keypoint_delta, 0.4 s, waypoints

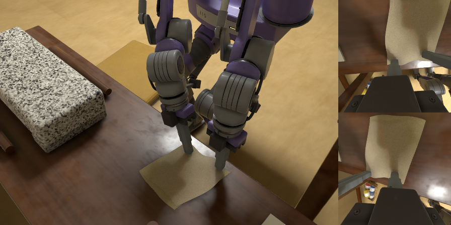R 51 639 500, 24 94 -24, -67 34 66, 0. L 128 631 445, 0 100 0, -71 0 71, 0. Camera 657, 0 71 70, 100 0 0

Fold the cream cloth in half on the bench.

R499505500500499500500499500 L503512499499501500499501500
